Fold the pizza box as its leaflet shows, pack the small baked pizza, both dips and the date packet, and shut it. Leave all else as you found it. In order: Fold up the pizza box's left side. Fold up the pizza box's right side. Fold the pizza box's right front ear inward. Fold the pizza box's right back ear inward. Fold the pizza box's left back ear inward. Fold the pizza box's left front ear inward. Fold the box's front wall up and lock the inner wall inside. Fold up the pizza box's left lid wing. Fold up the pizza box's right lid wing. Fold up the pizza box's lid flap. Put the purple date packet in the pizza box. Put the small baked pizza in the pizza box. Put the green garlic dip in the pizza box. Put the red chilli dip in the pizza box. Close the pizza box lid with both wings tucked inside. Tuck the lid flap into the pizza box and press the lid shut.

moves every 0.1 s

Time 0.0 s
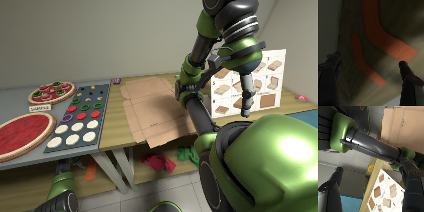C541 R544551317500600500446500584126t500425646i512574647m488574647e532575362 L359708344474588540547548426126t500575645i512426647m488426647e412636263 E467541

R500499499 L500499499
L499496489502496500500
L498491474506490499500
L498485455511483499500
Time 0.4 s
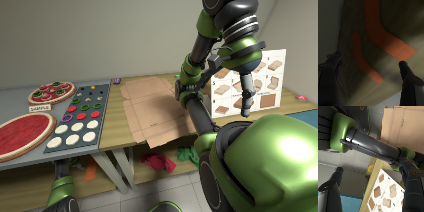C541 R544551317500600500446500584126t500425646i512574647m488574647e532575362 L359706339472586541552550431126t500575645i512426647m488426647e413640259 E467541

L497480442514477499500
L497476434517474500500
L498474431519473501500
R500500499 L498471431519473502500
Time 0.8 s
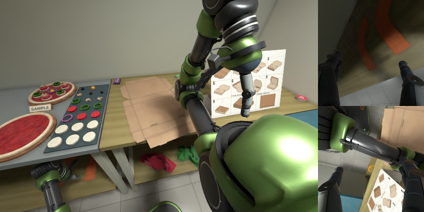C541 R544551317500600500446500584126t500425646i512574647m488574647e532575362 L357698318458577547569561461126t500575645i512426647m488426647e423655237 E467541

L499466433518474502500
L500462436515474501500
L501458439511474499500
L501456441508476498500
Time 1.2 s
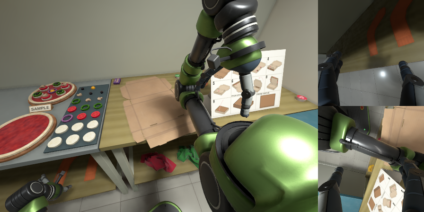C541 R543551317500600500446500584126t500425646i512574647m488574647e532575362 L357685297444570545575565493126t500575645i512426647m488426647e435661219 E467541

L502456442507478497500
L503460446506483497500
L503466453506488498500
L503476467505493500500
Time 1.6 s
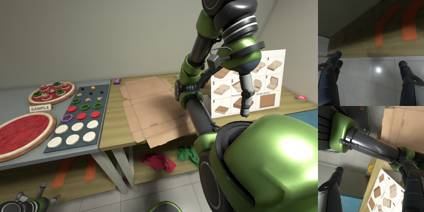C541 R543551317500600500446500584126t500425646i512574647m488574647e531575362 L358672279438568538577563513126t500575645i512426647m488426647e441662212 E467541

L502487482
hold
hold
L500500499
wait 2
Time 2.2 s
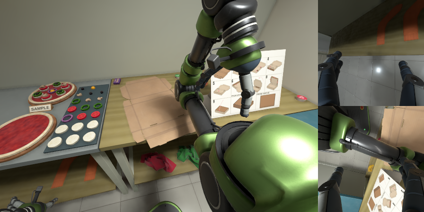C541 R543551317500600500446500584126t500425646i512574647m488574647e531575362 L358670276437567538576563515126t500575645i512426647m488426647e444662211 E467541

hold
R500499498 L500499499
R500496499e499497500 L500496499e499497500
R500492499e499494500 L500492499e499493500
R500488499e499489500 L500488499e500488500
R501485498e499486500 L500485499e500484500
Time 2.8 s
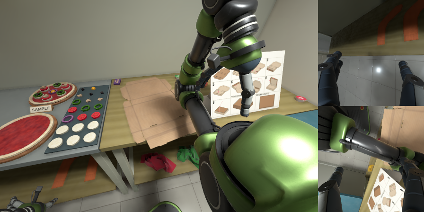C541 R543551317500600500446500584126t500425646i512574647m488574647e531575362 L358669276437567538576563515126t500575645i512426647m488426647e443662211 E467541

R501481498e499482500 L500481499e500480500
R501477499e499478500 L500477500e500477500
R500473499e499474500 L500473500e499474501
R500469499e499471500 L500469500e498473501
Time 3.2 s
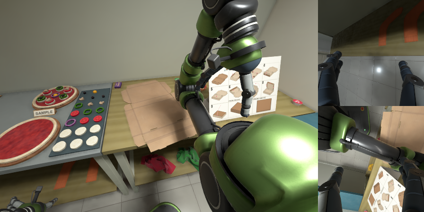C541 R544551317500600500446500584126t500425646i512574647m488574647e532575362 L358669276437567538576563515126t500575645i512426647m488426647e443662211 E467541

R500466499e499467500 L500466499e497473502
R500469499e499470500 L500469499e498473501
R500471498e499472500 L500471499e499473501
R500473498e499474500 L500473499e500473500
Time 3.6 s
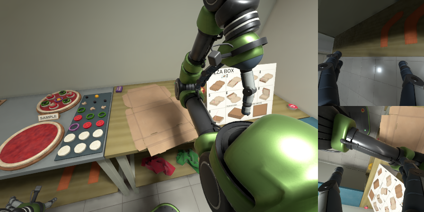C541 R543549317500600500446500584126t500425646i512574647m488574647e532574362 L358668276437567538576563515126t500575645i512426647m488426647e443662211 E467541

R500473499e499474500 L500473499e500473500
R500473499e499474500 L500473499e500473500
R500473499e499474500 L500473499e499473500
R501472499e499473500 L500472499e499473501
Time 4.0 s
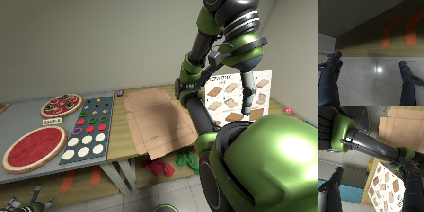C541 R543549317500600500446500584126t500425646i512574647m488574647e531574362 L358668276437567538576563515126t500575645i512426647m488426647e443662211 E467541

R501473499e499474500 L500473499e499473500
R501472498e499474500 L500472500e499473501
R500474498e499475500 L500473500e500473500
R500472498e499473500 L500472499e499473500
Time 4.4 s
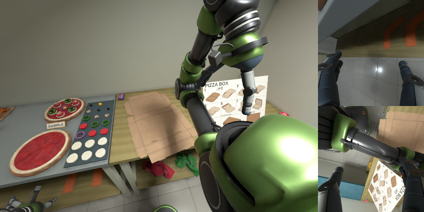C541 R544549317500600500446500584126t500425646i512574647m488574647e532574362 L358668276437567538576563515126t500575645i512426647m488426647e443662211 E467541

R500473499e499474500 L500473499e500473500
R500472499e499473500 L501472499e499473500
R500473499e499474500 L501473499e500473500
R500473499e499474500 L500473499e500473500
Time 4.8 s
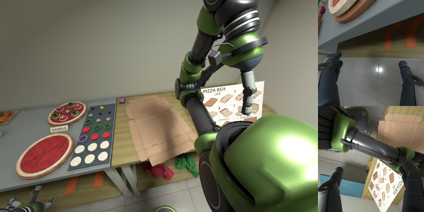C541 R543549317500600500446500584126t500425646i512574647m488574647e532574362 L358668276437567538576563515126t500575645i512426647m488426647e443662211 E467541

R500472499e499473500 L500472499e499473500
R500473498e499474500 L500473499e499473500
R500473498e499475500 L500474499e500473500
R501473498e499474500 L500473499e499473500
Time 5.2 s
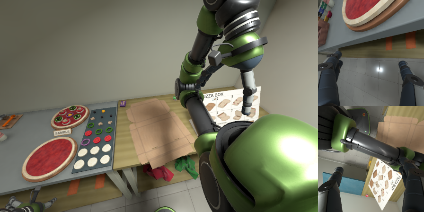C541 R543549317500600500446500584126t500425646i512574647m488574647e532574362 L358668276437567538576563515126t500575645i512426647m488426647e443662211 E467541

R501473499e499475500 L500473499e500473500
R501472499e499474500 L500472499e499473501
R500474499e499475500 L500473499e500473500
R500473498e499474500 L500473499e500473500
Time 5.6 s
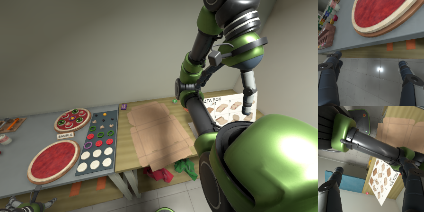C541 R544549317500600500446500584126t500425646i512574647m488574647e532574362 L358668276437567538576563515126t500575645i512426647m488426647e443662211 E467541

R500473498e499474500 L500473499e500473500
R500473498e499474500 L500473499e500473500
R500472499e499473500 L500472499e499473501
R500473499e499474500 L501473499e499473500
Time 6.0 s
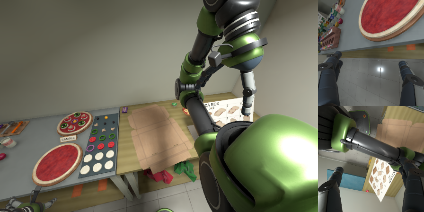C541 R543549317500600500446500584126t500425646i512574647m488574647e532574362 L358668276437567538576563515126t500575645i512426647m488426647e443662211 E467541

R500472499e499474500 L501473499e499474501
R500474498e499475500 L500474499e500474500
R501473498e499474500 L500473499e499474500
R501473498e499475500 L500473499e499474501
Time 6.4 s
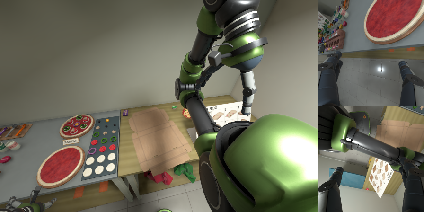C541 R543549317500600500446500584126t500425646i512574647m488574647e532574362 L358668276437567538576563515126t500575645i512426647m488426647e443662211 E467541

R501474498e499475500 L500474499e499474500
R500474498e499475500 L500474499e499474500
R500475499e498476500 L500475499e500474500
R500477499e498478500 L500477499e501474499
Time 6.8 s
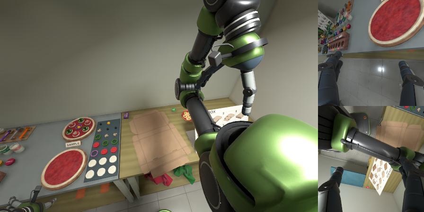C541 R544549317500600500446500584126t500425646i512574647m488574647e532574362 L358668276437567538576563515126t500575645i512426647m488426647e443662211 E467541

R500480499e499482499 L500480499e502475499
R500484498e499486499 L500484499e502480499
R500488498 L501489499e501486500
L501493499
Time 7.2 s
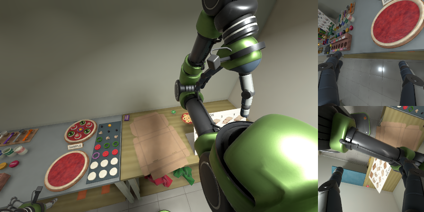C541 R543551317500600500446500584126t500425646i512574647m488574647e532576362 L358670276437567538576563515126t500575645i512426647m488426647e444662210 E467541

hold
hold
hold
hold
B500500496
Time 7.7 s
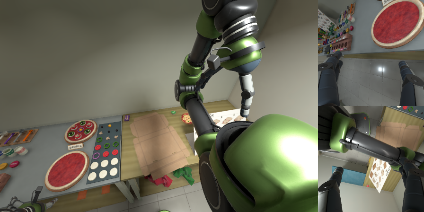C541 R543551317500600500446500584126t500425646i512574647m488574647e532575362 L358670276437567538576563515126t500575645i512426647m488426647e444662210 E467541

B500500486
B500499471
R502499499 B500498457
B500498445
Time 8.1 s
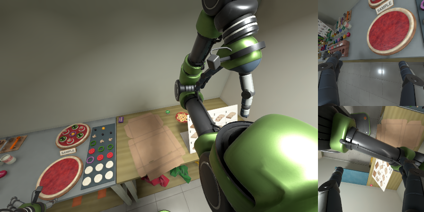C541 R544551317500600500446500584126t500425646i512574647m488574647e532575362 L359670277437567539576563515126t500575645i512426647m488426647e444662211 E467541

B500498436
B500498431
B500498429
B500498431
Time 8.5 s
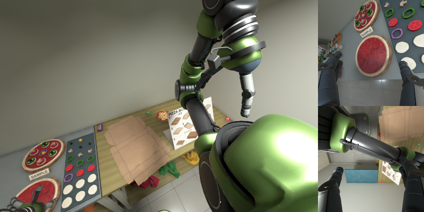C541 R544551317500600500446500584126t500425646i512574647m488574647e532575362 L358670276437567538576563515126t500575645i512426647m488426647e444662210 E467541

B500498436
B500498445
B500498457
B500499471
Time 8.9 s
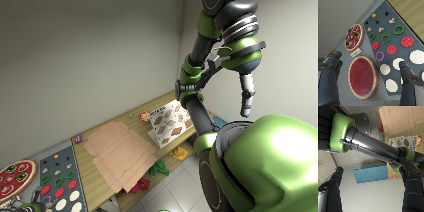C541 R544551317500600500446500584126t500425646i512574647m488574647e531575362 L358669276437567538576563515126t500575645i512426647m488426647e443662210 E467541

B500500485
hold
hold
hold
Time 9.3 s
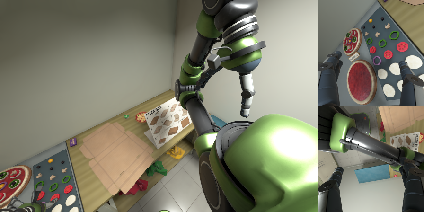C541 R543551317500600500446500584126t500425646i512574647m488574647e532575362 L358670276437567538576563515126t500575645i512426647m488426647e444662211 E467541

hold
hold
R493505507491495493500 L505500502500498498500
R483510515482490485500 L509502505499497497500
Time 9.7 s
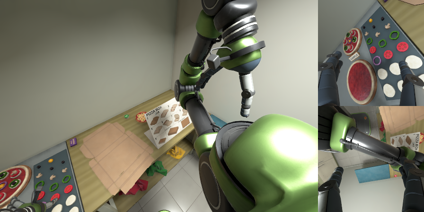C541 R543551318502600498445503584126t500425646i512574647m488574647e529577362 L358670277437567538576563516126t500575645i512426647m488426647e443662211 E467541

R472515524473485475500 L513504509498495495500
R464518529471482468500 L515505511498494493500
R461520531471480463500 L517505512499493493500
R461522531473478460500 L519504511499493493500
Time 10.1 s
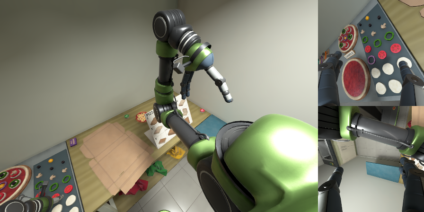C541 R534557326537587469440548563126t500425646i512574647m488574647e505602349 L364671280439573532579558519126t500575645i512426647m488426647e444662211 E467541

R461524530475477459500 L520504510499493493500
R461526530477476459500 L520503511498493493500
R460528530479476459500 L520504512498493493500
R459531531479475458500 L519504512499493493500
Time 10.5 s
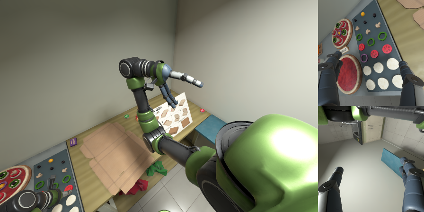C541 R521564337581547466461588529126t500425646i512574647m488574647e496627327 L370673284443578526582552525126t500575645i512426647m488426647e443662213 E467541

R459533532480474458500 L519505512499493493500
R459534532479474458500 L519505512499493493500
R460535532479474459500 L519505512499493493500
R461536533478474460500 L519505512499493493500
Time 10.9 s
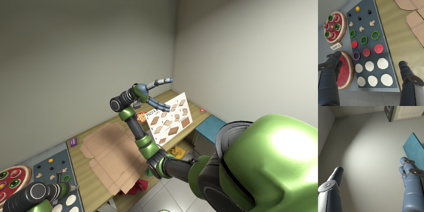C541 R507574349599494489506600499126t500425646i512574647m488574647e502646306 L377675288447583520583545532126t500575645i512426647m488426647e442662214 E467541

R461537534477474460500 L519505512499493494500
R460536535476474460500 L520505512498493494500
R459535536475474460500 L519504512499493494500
R458534537475475461500 L519504512499493493500
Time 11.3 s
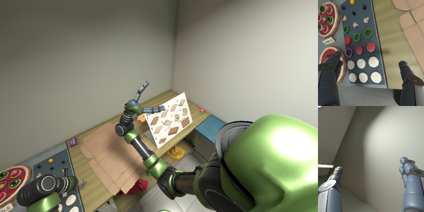C541 R492585362583451526554582483126t500425646i512574647m488574647e516656290 L383677293452587514583540538126t500575645i512426647m488426647e441662217 E467541

R457534537474475461500 L519505512499493493500
R456534537472476461500 L519505512499493494500
R455536536471476462500 L519505512499492494500
R455538533470476462500 L519505511499492494500
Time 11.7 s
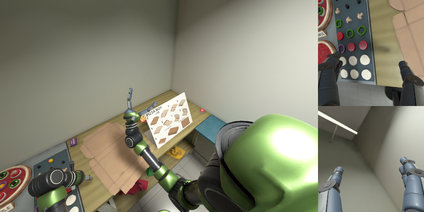C541 R476597376543436563589543483126t500425646i512574647m488574647e528661280 L389679297458590508582534545126t500575645i512426647m488426647e440661219 E467541

R456542529468476464500 L519506511499492494500
R457545524467476465500 L519506511499493494500
R459548517465475467500 L519506512499493493500
R462551510463476469500 L518505512499493493500
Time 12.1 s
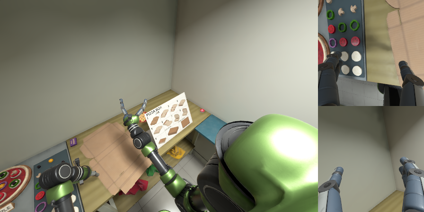C541 R459614386497458591600500503126t500425646i512574647m488574647e534662275 L396681301464593503580529552126t500575645i512426647m488426647e440661221 E467541

R466555501461477470500 L518505512500492494500
R470558494459478472500 L518505511499492494500
R476563486457480473500 L519505512499492494500
R481565481456483473500 L518505512499492493500
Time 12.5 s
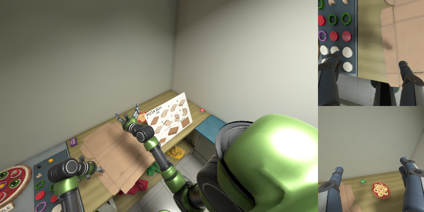C541 R447635386467509594591476535126t500425646i512574647m488574647e531661278 L402683305471596499577524559126t500575645i512426647m488426647e439661224 E467541

R487568478455486472500 L518506512500492493500
R494569477455489471500 L518507511500492493500
R500569478455491470500 L518508510499492493500
R506569480455493469500 L518508510499491493500
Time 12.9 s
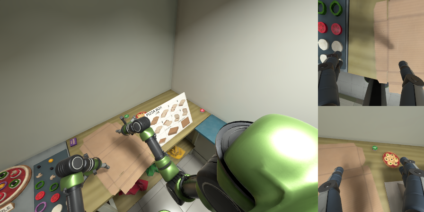C541 R443661378467564569575474561126t500425646i512574647m488574647e523658289 L409686309479598496573518566126t500575645i512426647m488426647e439660226 E467541

R511568484456496468500 L516510510498490492500
R515566487457497468500 L514512510499489492500
R516558489462498472500 L511513507499490493500
R515546490469499477500 L507512504499491494500
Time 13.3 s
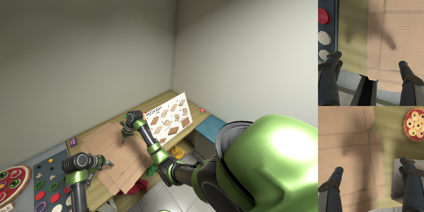C541 R448685373495596527564483575126t500425646i512574647m488574647e513651304 L414690312489599492565514574126t500575645i512426647m488426647e439660228 E467541

R511528493480500485500 L504507501
R507513495 L502503499
hold
hold
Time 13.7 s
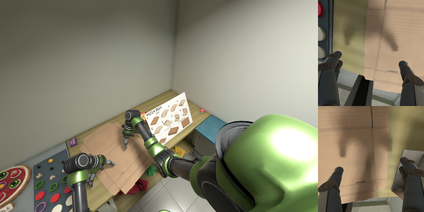C541 R451692370508599509562488578126t500425646i512574647m488574647e509647310 L415692313492599491562512577126t500575645i512426647m488426647e439660227 E467541

L500499499500500500500
hold
R500508500 L501508500
R502523501500499500500 L504523501500499500500
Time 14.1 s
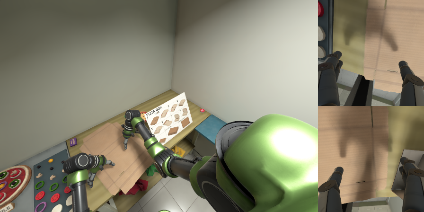C541 R451693371508599509562488578126t500425646i512574647m488574647e509647310 L415693313492599491562512578126t500575645i512426647m488426647e439660228 E467541

R503533501 L506533500
R503534501 L504534500
R502525500 L502526499
R501515499 L501516499
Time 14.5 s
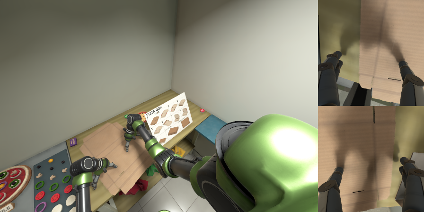C541 R452704371508599509561488578126t500425646i512574647m488574647e509647310 L416703313492599490561512578126t500575645i512426647m488426647e440660225 E467541

R502506495501502500500 L498507497501502500500
R505505488501505500500 L495505494500505500500
R509505479501509499500 L491504492499509501500
R512505470500512499500 L487503489498512501500
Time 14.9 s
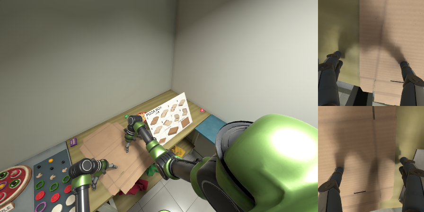C541 R453704369506599509566489575126t500425646i512574647m488574647e511649307 L414705313493599493565510575126t500579644i512426647m488426647e440661225 E467541

R513504464500514498500 L485502487498515501500t500496502
R514504461501515498500 L484502487498516501500t500494503
R513503463501514497500 L485502489498515501500t500493503
R512503467501512498500 L487502491498513502500t500492503
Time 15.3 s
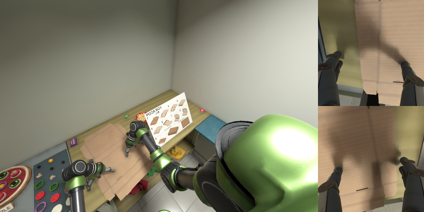C541 R456704358507599507578490562126t500423645i512574647m488574647e518655297 L409705309492600494577510562126t500579644i512426647m488426647e438660225 E467541

R509503475500509498500 L490502493498509502500t500492503
R506503484t500503501 Lt500492503
Rt500504502 Lt500491504
L498502498499501502500
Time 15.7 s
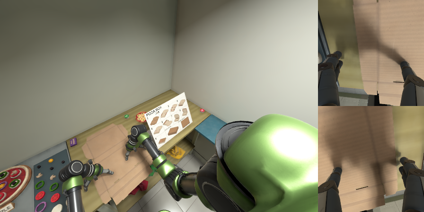C541 R458704352508600506583490555126t500422644i512574647m488574647e522658291 L407705308491599494582510556126t500578644i512426647m488426647e437660226 E467541

Rt500505502 Lt500490504
R502502497501499497500 Lt500490504
Rt500506503
Lt500490504
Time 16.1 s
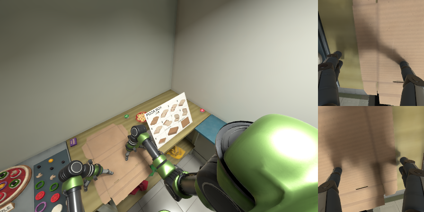C541 R458704352508599506583490555126t500422644i512574647m488574647e522658291 L407704308491600495583510555126t500577644i512426647m488426647e437660226 E467541

R502503499t500507503 L500503498498499502500t500489504
R501505500501497498500 L502504496498497502500t500489505
R500506501501495498500t500508503 L504505493498495502500
R499506503501491498500 L508505489498492502500
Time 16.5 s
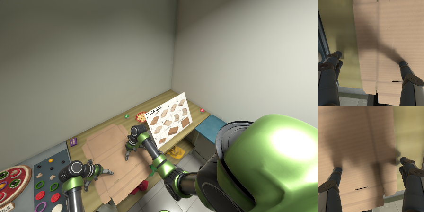C541 R458705352507600506582490557126t500423645i512574647m488574647e521658292 L408704308492600495581510557126t500576645i512426647m488426647e438660225 E467541

R498506504501489497500t500508504 L512506485498490502500t500489504
R497505505501488497500t500509504 L515506483497489502500
R497505505501488497500 L516506483497490502500
R498505503 L512506486496493502500
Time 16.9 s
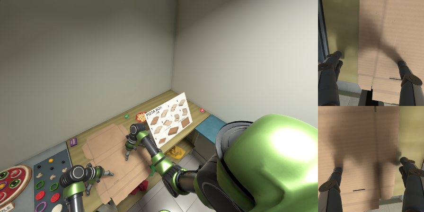C541 R456705354506600506574491567126t500423645i512574647m488574647e519656295 L411704304493600495573509568126t500573647i512426647m488426647e441662219 E467541

Rt500509503 Lt500493502
Rt500510503 Lt500494502
hold
Lt500495502
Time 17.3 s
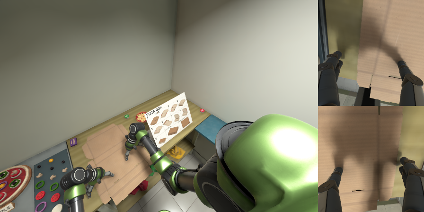C541 R456705355506600506571492569126t500424645i512574647m488574647e518656296 L413704303493600495569509571126t500573646i512426647m488426647e443662218 E467541

hold
R503500500 L503501496t500496501
R503490500t500510504 L504492496
R496485510 L504487493497503502500t500496501
R482486528502501498500t500507503 L505486488498504502500t500498501
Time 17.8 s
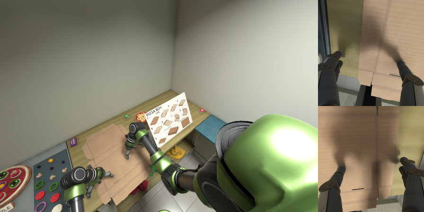C541 R456702355507599507571490569125t500432648i512574647m488574647e518655296 L413702302492599493570511570126t500570647i512426647m488426647e443662217 E467541

R470490545502503498500t500497499 L506490482499504501500t500503499
R463494554501504499500t500492497 L506494479499504500500t500505498
R469499547 L504500482499504500500
R481506529501502500500t500495498 L503508489t500503499
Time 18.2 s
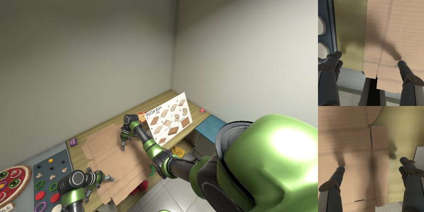C541 R445700371509599507573488567126t500427646i512574647m488574647e507645311 L415700296491599492573512567126t500574646i512426647m488426647e445662213 E467541

R493512512 L502513495
R499513502 L502514497
R501510499 L501510498
R502506498500501501500 L500506499
